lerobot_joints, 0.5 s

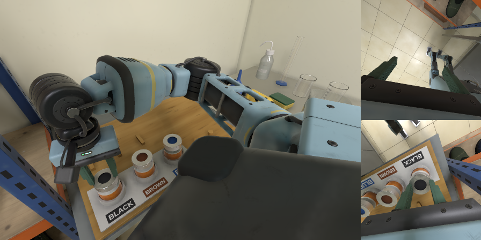R joints 108 39 -77 119 -88 101 110, 414 -151 106, 0 0 -100, 52 86 0, 40. L joints 44 126 13 130 -41 92 -142, 261 345 293, 0 0 -100, 0 -100 0, 110. Torso joints 442. Base. Head -56 40. Camera 141 -71 454, 43 -64 -64, -83 -55 0
{"right_j1.pos": 108.4, "right_j2.pos": 39.5, "right_j3.pos": -76.6, "right_j4.pos": 118.9, "right_j5.pos": -87.8, "right_j6.pos": 101.0, "right_j7.pos": 110.4, "right_grip.pos": 37, "left_j1.pos": 43.5, "left_j2.pos": 126.0, "left_j3.pos": 12.5, "left_j4.pos": 129.8, "left_j5.pos": -41.4, "left_j6.pos": 92.4, "left_j7.pos": -141.9, "left_grip.pos": 100, "t1.pos": 441.8, "forward.pos": 0.0, "left.pos": 0.0, "turn_left.pos": 0.0, "pan.pos": -56.3, "tilt.pos": 39.7}

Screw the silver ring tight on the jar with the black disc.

{"right_j1.pos": 117.0, "right_j2.pos": 39.2, "right_j3.pos": -78.7, "right_j4.pos": 116.7, "right_j5.pos": -80.2, "right_j6.pos": 101.1, "right_j7.pos": 110.1, "right_grip.pos": 37, "left_j1.pos": 43.4, "left_j2.pos": 125.9, "left_j3.pos": 12.4, "left_j4.pos": 129.9, "left_j5.pos": -41.5, "left_j6.pos": 92.3, "left_j7.pos": -141.9, "left_grip.pos": 100, "t1.pos": 442.1, "forward.pos": -0.1, "left.pos": -0.1, "turn_left.pos": 0.0, "pan.pos": -56.3, "tilt.pos": 39.7}
